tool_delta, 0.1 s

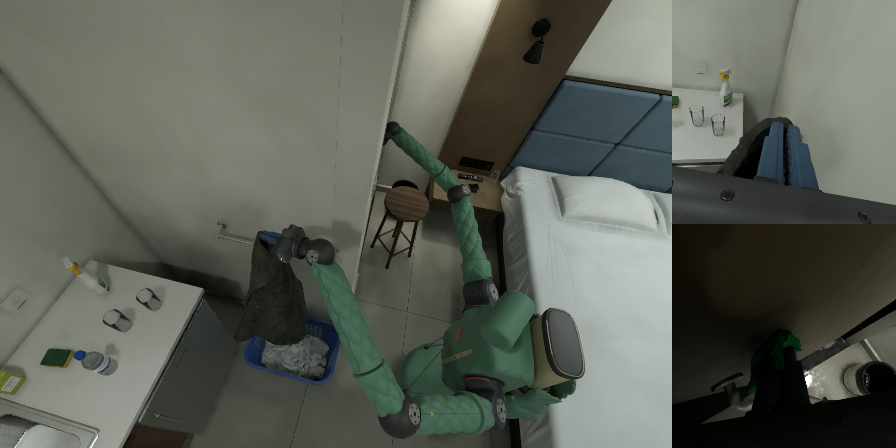R 248 1220 1478, -42 81 41, 53 -15 83, 2. L -194 842 563, -85 26 46, 47 0 88, 4. Camera 2362, 3 81 59, 100 -4 0

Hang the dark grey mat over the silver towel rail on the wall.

R492501498501501498498 L501500500500501500496
